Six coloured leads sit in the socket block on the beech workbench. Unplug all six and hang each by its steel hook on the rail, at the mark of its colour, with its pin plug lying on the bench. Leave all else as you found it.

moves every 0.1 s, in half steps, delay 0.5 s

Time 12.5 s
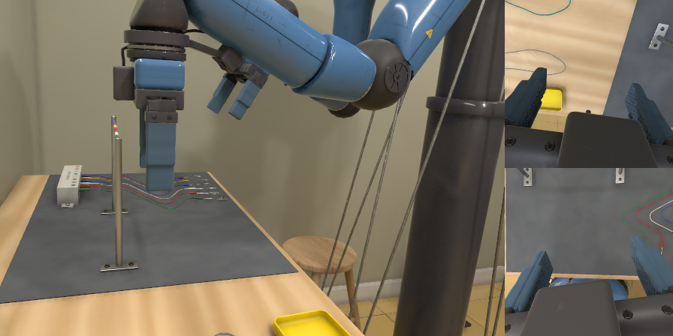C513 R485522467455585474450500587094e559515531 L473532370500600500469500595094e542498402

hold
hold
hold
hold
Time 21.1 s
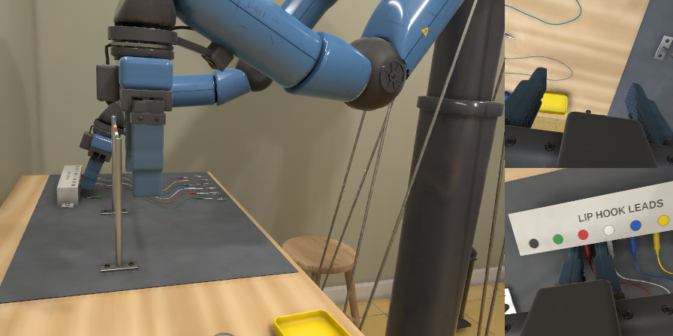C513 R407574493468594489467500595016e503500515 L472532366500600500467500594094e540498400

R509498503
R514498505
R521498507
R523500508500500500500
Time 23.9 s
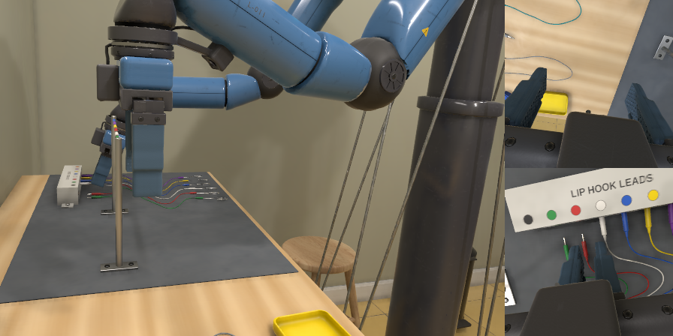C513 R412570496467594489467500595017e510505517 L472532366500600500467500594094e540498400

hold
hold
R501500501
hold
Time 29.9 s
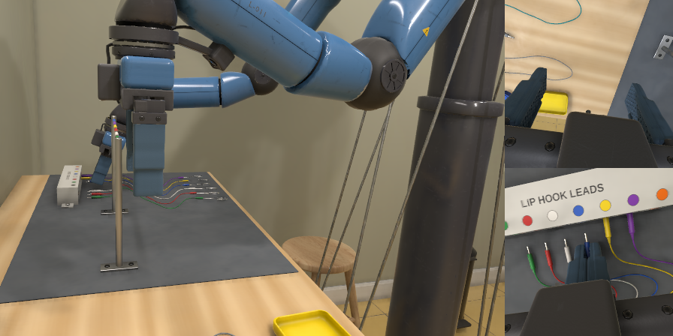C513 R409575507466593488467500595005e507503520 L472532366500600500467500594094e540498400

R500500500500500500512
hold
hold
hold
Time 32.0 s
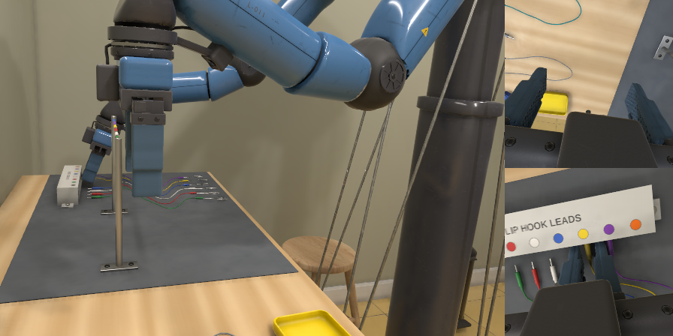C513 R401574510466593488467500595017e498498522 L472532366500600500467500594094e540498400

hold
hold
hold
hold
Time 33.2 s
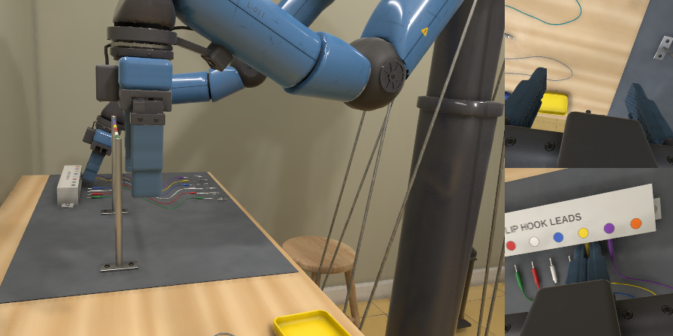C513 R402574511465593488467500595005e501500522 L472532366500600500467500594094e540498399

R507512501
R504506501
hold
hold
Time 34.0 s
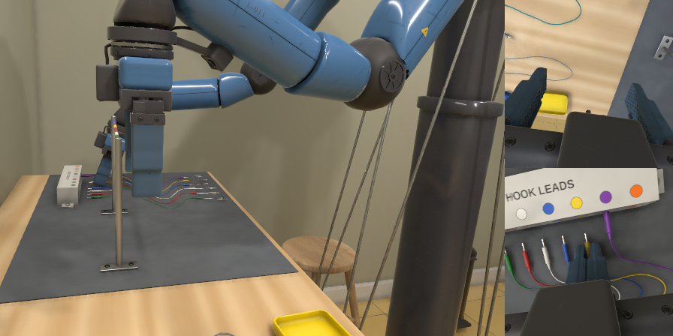C513 R408577513466593488467500595005e505503523 L472532366500600500467500594094e540498400

hold
hold
hold
R500488500
R500472500
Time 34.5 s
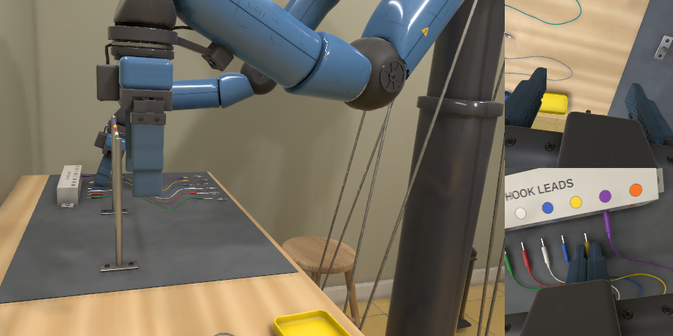C513 R408577513466593488467500595010e505502523 L472532366500600500467500594094e540498400

R486462509
R468462519500500503500
R461480521
R471508513
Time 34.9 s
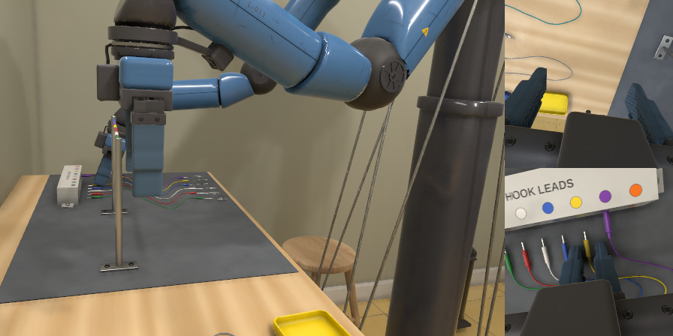C513 R408576513466593488467500595017e505502523 L472532366500600500467500594094e540498400

R480524506
R487524502
R494516500
hold
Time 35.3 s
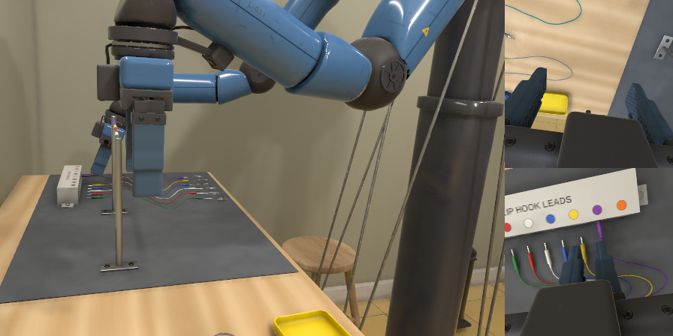C513 R403569515465593488467500595017e502500524 L472532366500600500467500594094e540498399

hold
hold
hold
hold
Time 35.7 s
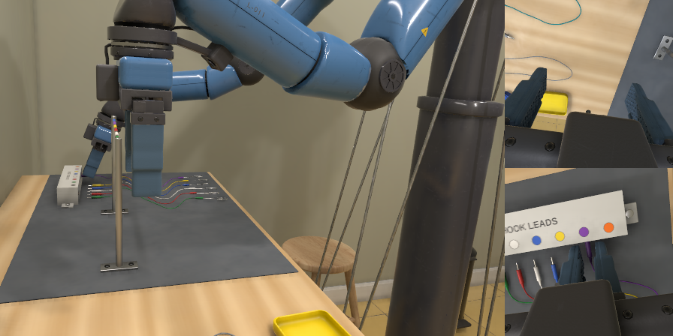C513 R399573516465593488467500595017e497497524 L472532366500600500467500594094e540498400

hold
R501500499500500500483
hold
R500498500
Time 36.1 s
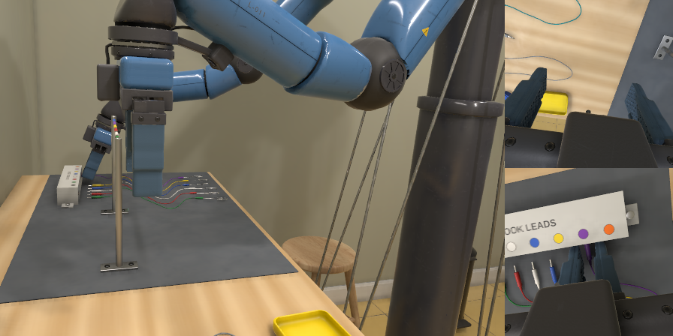C513 R399574516465593488467500595017e496497524 L472532366500600500467500594094e540498400

hold
hold
hold
hold
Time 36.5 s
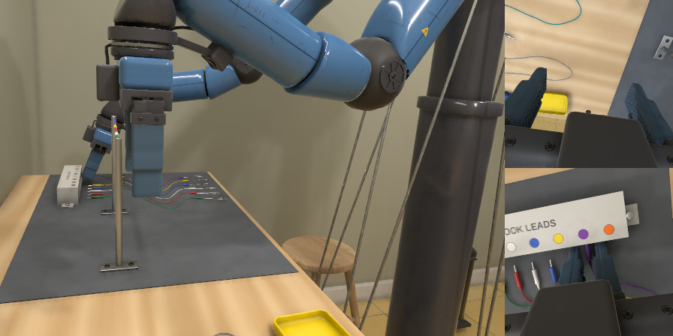C513 R399574516465593488467500595017e497497524 L472532366500600500467500594094e540498400

R506500503
R514500505
R521500507
R524500507
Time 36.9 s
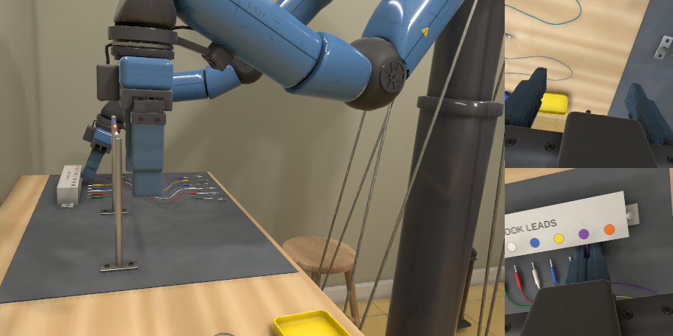C513 R399574516465593488467500595005e496497524 L472532366500600500467500594094e540498400

R523502508
R516504507
R513512504
R511514503
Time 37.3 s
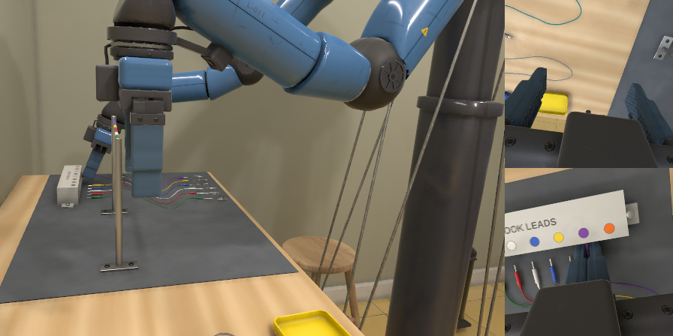C513 R400574516464593488467500595005e498498524 L472532366500600500467500594094e540498399

R507510501
hold
hold
hold
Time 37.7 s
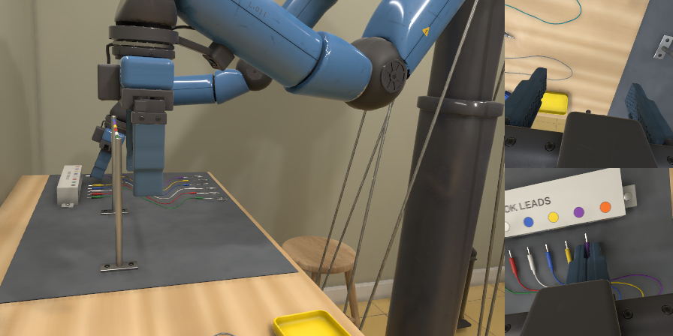C513 R404574518465593488467500595005e503501525 L472532366500600500467500594094e540498400

hold
R500500500500500500515
hold
hold
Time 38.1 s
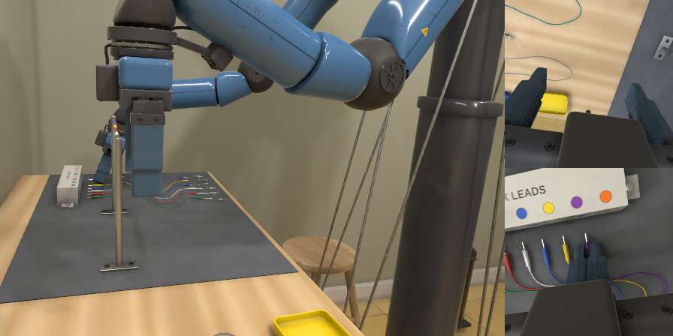C513 R406576519465593488467500595005e504502525 L472532366500600500467500594094e540498400

hold
hold
hold
R500492500
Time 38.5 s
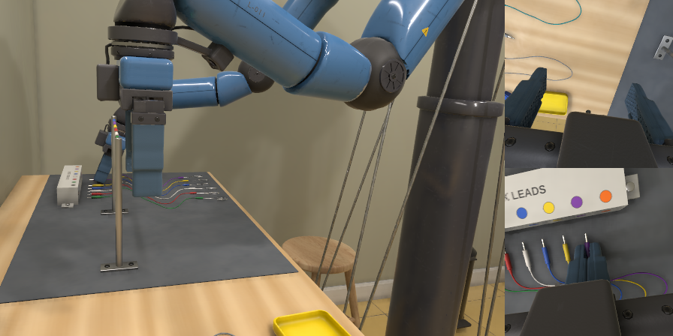C513 R406576519465593488467500595009e504502525 L472532366500600500467500594094e540498400

R500474500
R508458497
R532448487501502499500
R558452478500504497500
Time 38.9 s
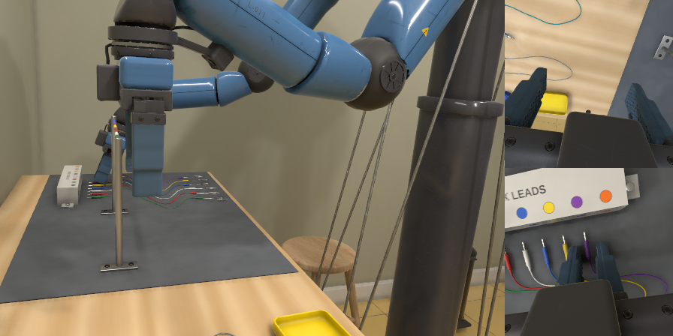C513 R406576519465593488467500595020e504502525 L472532366500600500467500594094e540498400

R580474469500504497500
R593494464501504496500
R598500461501506496500
R597500460501506496500
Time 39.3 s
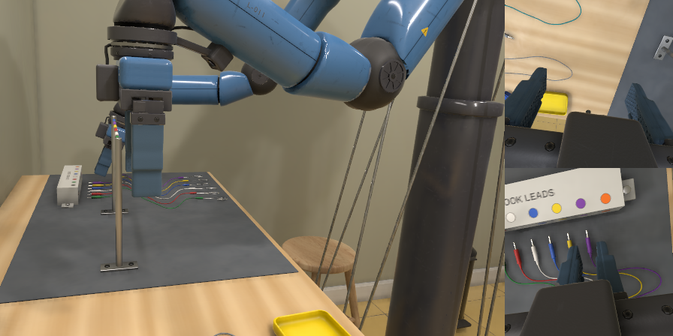C513 R407570518465593488468500595020e506503525 L472532366500600500467500594094e540498400

R597502460501506496500
R598502461498506496500
R598500461498506496500
R598502464501506496500
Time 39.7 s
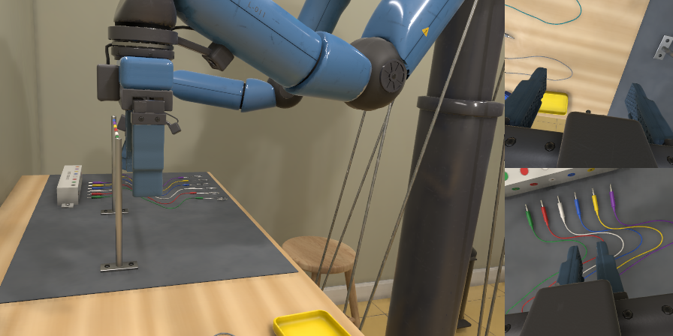C513 R425565511467594490471500596020e522510523 L472532366500600500467500594094e540498399

R600508468501504496500
R597516477500504497500
R590526492
R578530505
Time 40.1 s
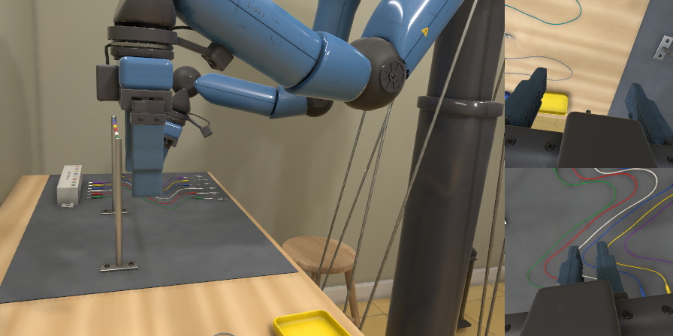C513 R449565502469595492476500597020e545515523 L472532366500600500467500594094e540498400

R557526510499500499500
R534520508
R513510504
hold
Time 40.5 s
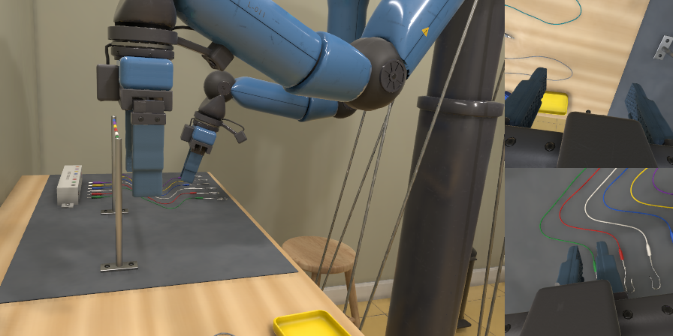C513 R468567497470595494479499598020e558514527 L472532366500600500467500594094e540498400

hold
hold
R489506500
R476512502
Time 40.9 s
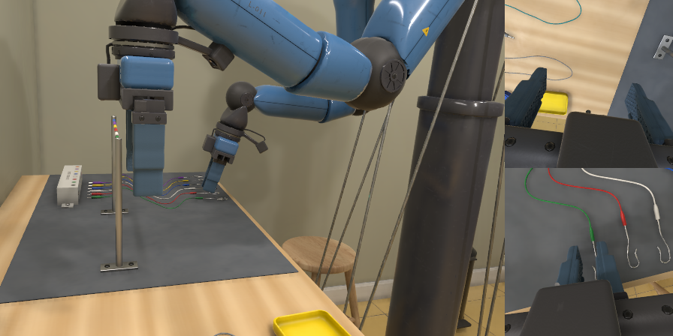C513 R479572499471595494479500598020e570513532 L472532366500600500467500594094e540498400

R473516502
R475520501
R482518499
R492514500
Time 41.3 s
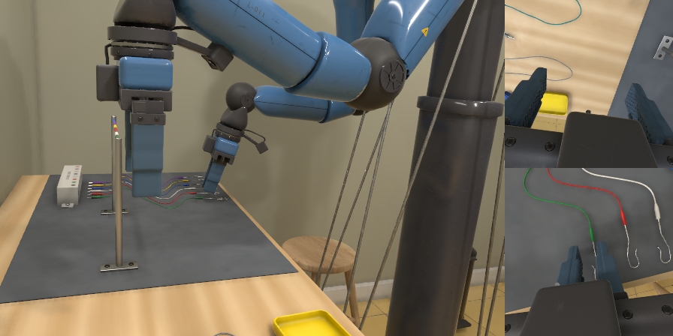C513 R477573499471595494479500598020e569513531 L472532366500600500467500594094e540498400

hold
R500504500
hold
hold
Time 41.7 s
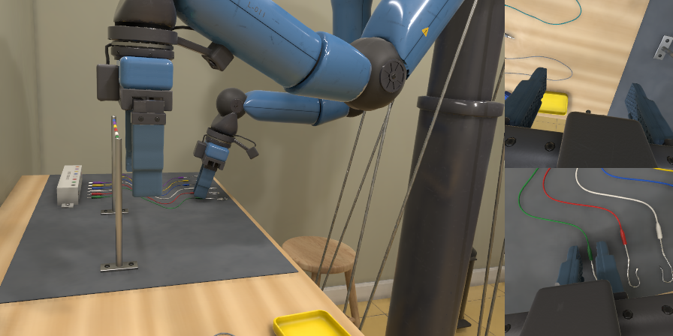C513 R472576499471595494479500598020e565513529 L472532366500600500467500594094e540498400

R500504500501500499480
hold
hold
hold
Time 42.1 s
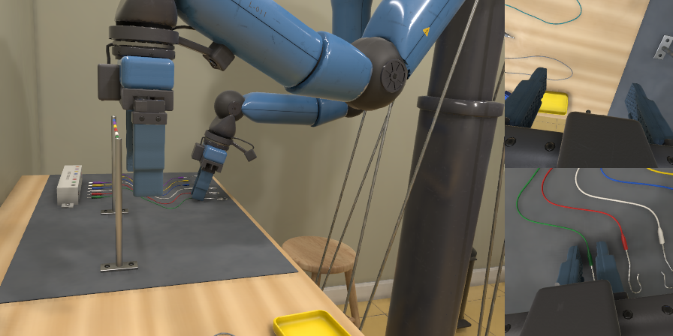C513 R472577499471595494479500598020e564514529 L472532366500600500467500594094e540498400

hold
R500504503
R500500503499498501500
R497484497499496510500
R493460490500490520500
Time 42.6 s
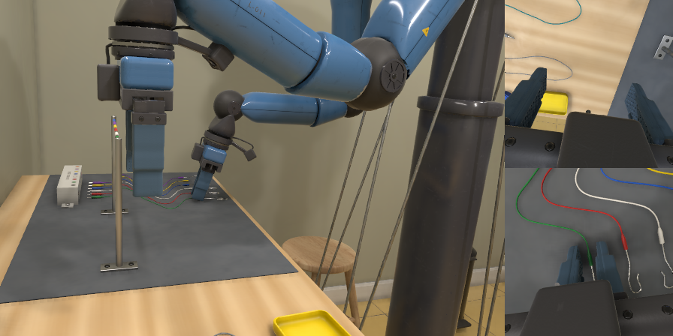C513 R472577499471596494479500598012e564514529 L472532366500600500467500594094e540498400

R488436478502482530500
R487424468504474540500
R486432456507466542500
R489448448509462542500
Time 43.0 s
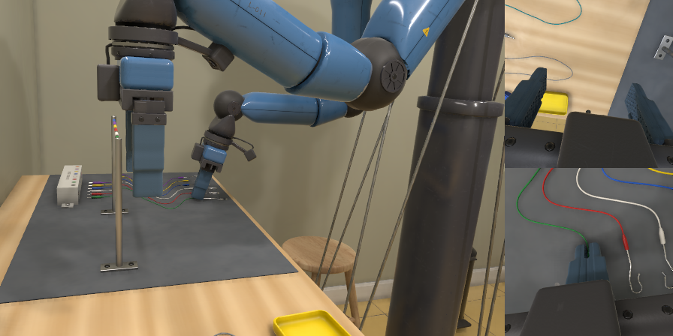C513 R472577499470595493478500598003e565514529 L472532366500600500467500594094e540498399

R492462442511458541500
R493470438512458539500
R494472436512458539500
R497474434512458539500
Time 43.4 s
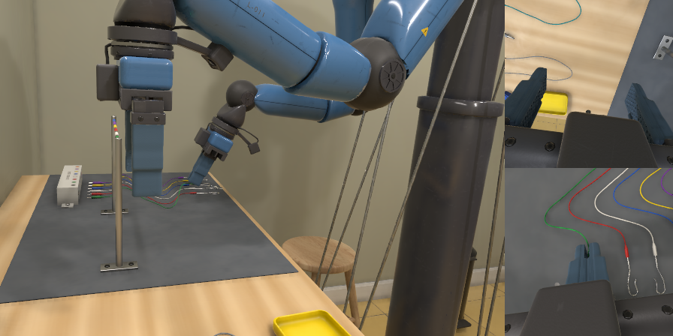C513 R469565494452587490467493594003e570512533 L472532366500600500467500594094e540498400

R499474432511460541500
R499474432512460542500
R500474431512460542500
R500472431511462544500
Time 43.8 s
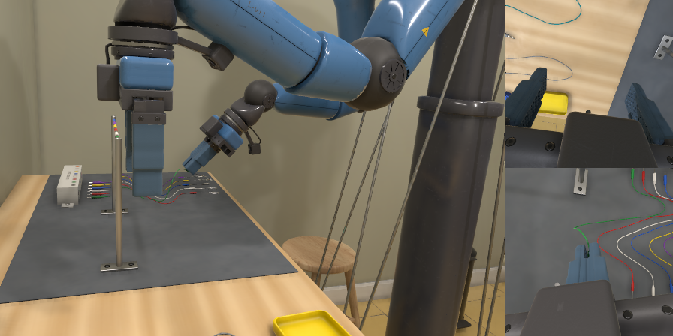C513 R468556482432571479446472579003e573511539 L472532366500600500467500594094e540498399

R501472429511464544500
R501472426511464544500
R503472425509464545500
R504470426508464547500
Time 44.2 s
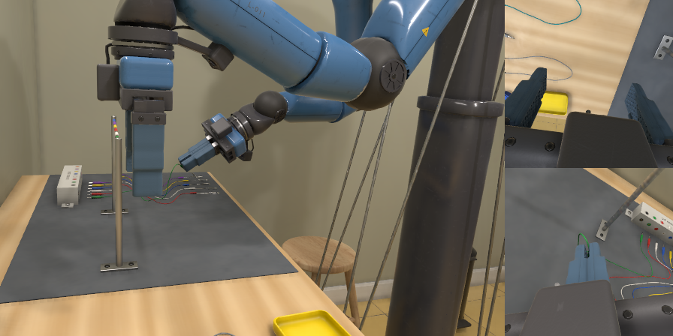C513 R467550467423551462437447557003e571511542 L472532366500600500467500594094e540498400

R507472426508464544500
R505472425509466545500
R507472423508466547500
R508472425505466547500
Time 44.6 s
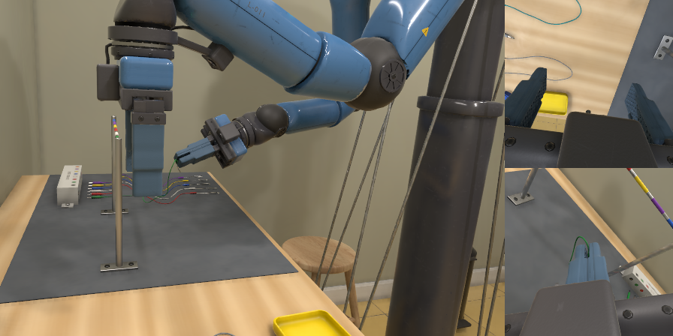C513 R467544451423529443446423534003e567512541 L472532366500600500467500594094e540498400

R510474426505466547500
R508474428505466547500
R506474428507464545500
R500476434507466542500
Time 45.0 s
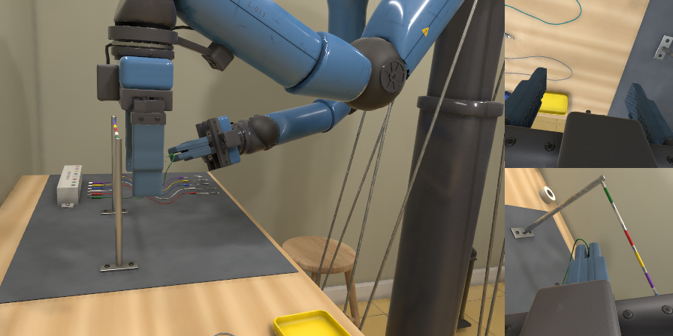C513 R468537435434508425470406517003e561514534 L472532366500600500467500594094e540498400

R482478455503476531500
R464482480502484518500
R459486497
R465490505501498501500
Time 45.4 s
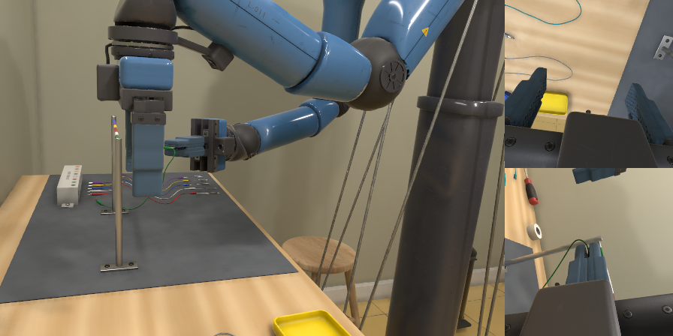C513 R470531416460489409506401509003e548515521 L472532366500600500467500594094e540498400

R480494506
hold
hold
R501500499
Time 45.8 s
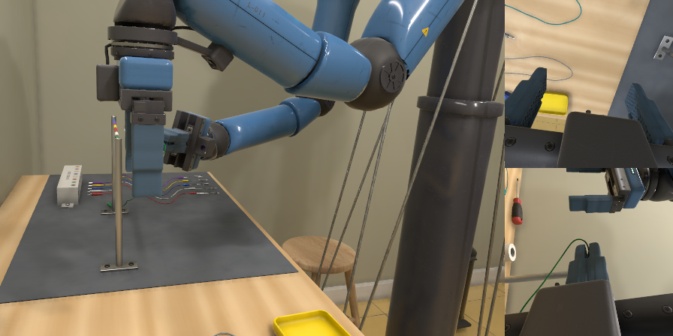C513 R465527408478485404525404509003e537513513 L472532366500600500467500594094e540498400

hold
hold
R496506499
R494514497
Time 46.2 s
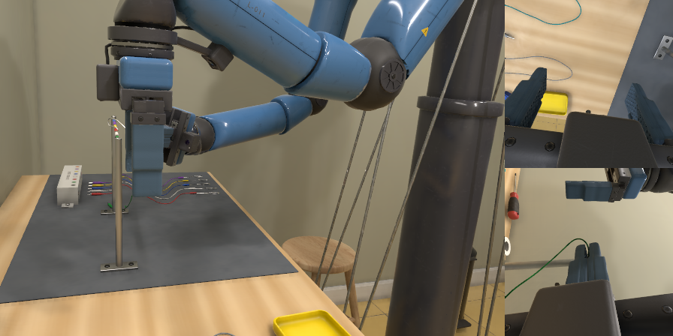C513 R462526409478486403525404508003e536513512 L472532366500600500467500594094e540498400

R496518496
R498518493
R507514490
R513508490
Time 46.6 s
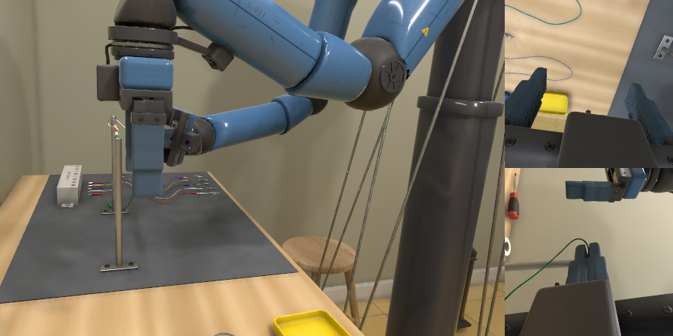C513 R462526409478486403525404509003e536513512 L472532366500600500467500594094e540498400

R514508491502498504500
R513508493504496507500
R510510498510492513500
R507514501515490519500
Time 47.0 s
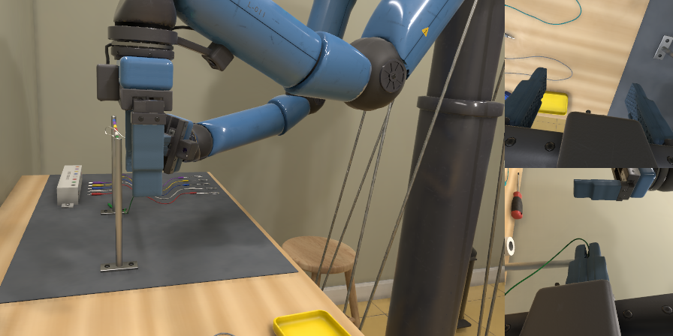C513 R461529407478486403525404509003e533512511 L472532366500600500467500594094e540498400

R504516504518488525500
R503518506519490526500
R500518506520492528500
R497518506520494528500
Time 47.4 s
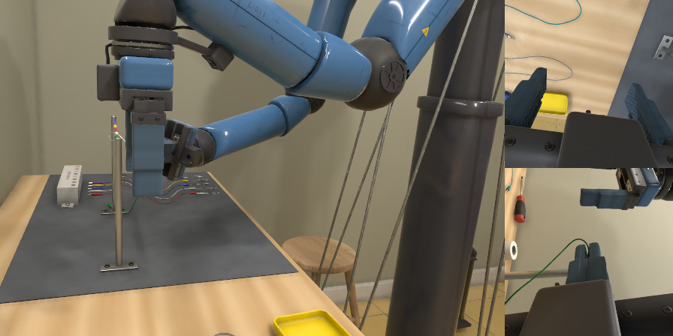C513 R464531405480487403527404508003e533512510 L472532366500600500467500594094e540498400

R494518506520498528500
R494516506520500528500
R492516506520502528500
R489514506519504529500
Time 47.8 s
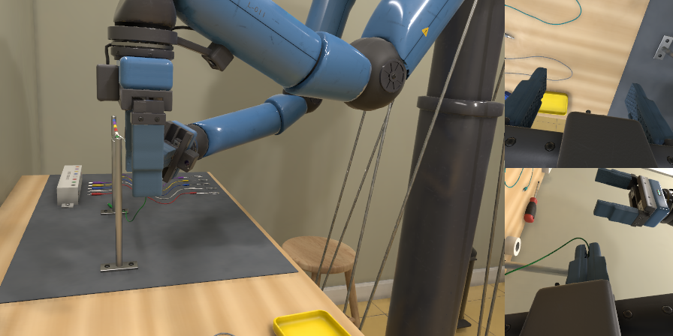C513 R465535406489496401544410499003e532512510 L472532366500600500467500594094e540498400

R490512504518504528500
R490512504516506527500
R492508503512506520500
R493504502507504513500
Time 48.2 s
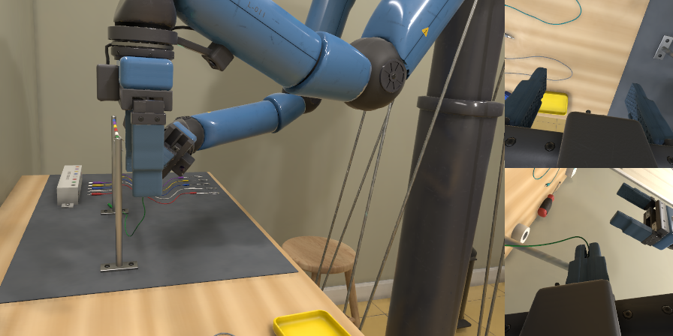C513 R464539407491510401562423487003e532512510 L472532366500600500467500594094e540498400

R496502502504502507500
hold
hold
R500498500
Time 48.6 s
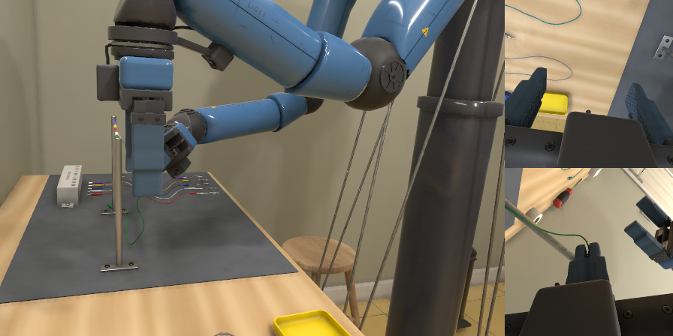C513 R461542409484521404577442474003e534512511 L472532366500600500467500594094e540498400

R500498500500500500517
hold
hold
hold
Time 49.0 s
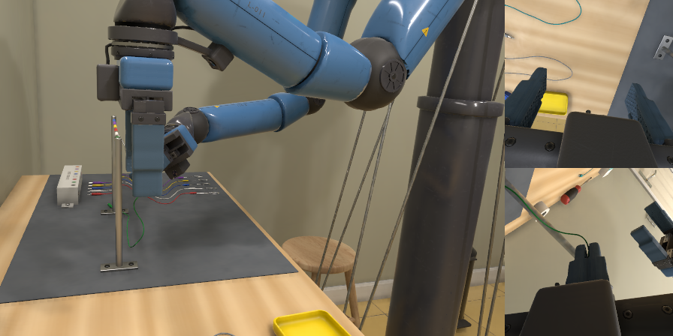C513 R460543409481523404579446472003e534512512 L472532366500600500467500594094e540498400

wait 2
R500500503
R499500516
R498500531499502499500
R505496549493510496500
